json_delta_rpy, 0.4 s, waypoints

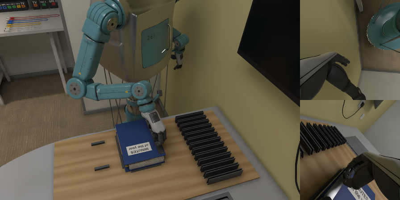R 375 -292 841, 0 0 -100, 93 -37 0, 19, tips 12 29 124, 24 64 125, 6 63 125. L 15 319 785, -80 14 -59, -60 -29 75, 96, tips 15 12 123, 21 -106 124, 4 -106 125. Base. Camera 728 -795 1592, -47 59 -66, 77 63 2

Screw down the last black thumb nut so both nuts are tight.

{"right": {"position": {"x": 1.1, "y": 0.6, "z": -1.1}, "rotation": {"roll": -0.1, "pitch": 0.2, "yaw": 36.4}, "grip": 0.25, "thumb": {"thumb_x": 1.0, "thumb_y": -2.2, "thumb_z": 0.1}, "index": {"index_x": 0.0, "index_y": 2.5, "index_z": 0.0}, "middle": {"middle_x": 0.0, "middle_y": 2.5, "middle_z": -0.1}}, "left": {"position": {"x": 0.0, "y": -0.2, "z": 0.1}, "rotation": {"roll": 0.0, "pitch": -0.1, "yaw": 0.0}}, "base": {"forward": 0.0, "left": -0.1, "turn_left": 0.0}}
